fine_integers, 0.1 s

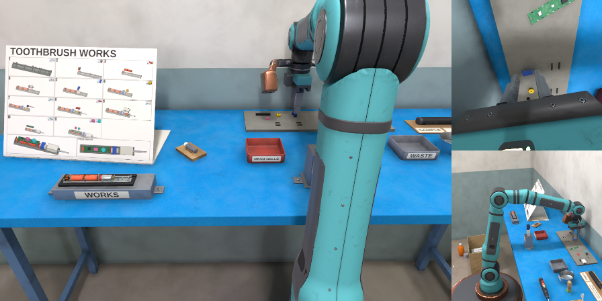R 706 -53 43, 0 0 -100, -99 -12 0, 32. Camera -250 168 460, 85 1 -53, 1 -100 0
70592,-5309,4333,-23530,20812,39,3197

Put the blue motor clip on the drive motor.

70470,-5354,3641,-23529,20812,39,3197
